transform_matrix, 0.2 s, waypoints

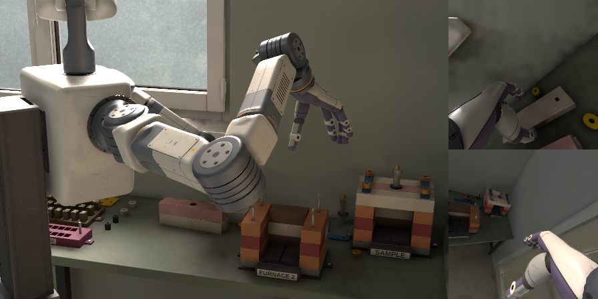R 420 -381 491, 0 0 -100, 100 0 0, 96, tips 15 -12 123, 21 106 124, 4 106 125, -13 107 122, -28 104 102. L 629 354 86, 0 0 -100, -78 -63 0, 67, tips 15 -6 124, 24 -87 126, 7 -88 125, -10 -40 66, -21 -39 60. Base. Camera -459 -1431 896, 50 81 -30, 85 -53 0
right matrix: 0.001 1.000 -0.001 0.420 1.000 -0.001 0.001 -0.381 0.001 -0.001 -1.000 0.491; gripper: 0.096; thumb: 0.015 -0.012 0.123; index: 0.021 0.106 0.124; middle: 0.004 0.106 0.125; ring: -0.013 0.107 0.122; little: -0.028 0.104 0.102
left matrix: 0.628 -0.778 -0.001 0.629 -0.778 -0.628 0.001 0.354 -0.001 0.001 -1.000 0.086; gripper: 0.067; thumb: 0.015 -0.006 0.124; index: 0.024 -0.087 0.126; middle: 0.007 -0.088 0.125; ring: -0.010 -0.040 0.066; little: -0.021 -0.039 0.060
base: 0.000 0.000 0.000

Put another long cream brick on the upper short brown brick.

left matrix: 0.629 -0.778 0.001 0.628 -0.778 -0.629 0.002 0.363 -0.001 -0.002 -1.000 0.070; little: -0.021 -0.039 0.059
